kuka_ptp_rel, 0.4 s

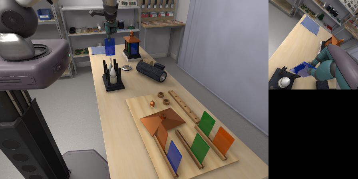R joints -27 53 45 95 -24 15 -26, 282 519 300, -1 2 -100, -13 99 2, 0, tips 16 37 125, 17 51 126, 6 44 65, -10 42 57, -22 41 52. Torso joints 842. Base. Camera 367 -487 578, 7 82 -56, 100 -8 1

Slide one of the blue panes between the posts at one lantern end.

PTP_REL {A1 -1.56, A2 1.80, A3 -1.64, A4 0.14, A5 -0.73, A6 -2.54, A7 -0.03}
